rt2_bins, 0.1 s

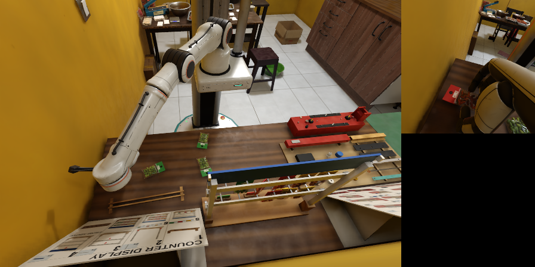R 536 -516 27, -4 -37 -93, -99 13 -1, 23, tips 24 35 154, 24 96 157, 9 62 91, -14 58 82, -31 59 73. Base. Camera 940 -200 743, -60 9 -79, 13 99 1

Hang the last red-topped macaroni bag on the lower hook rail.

0 134 133 143 132 123 133 241 128 128 128 128 128 128 128 129 127 128 128 128 128 128 128 128 128 128
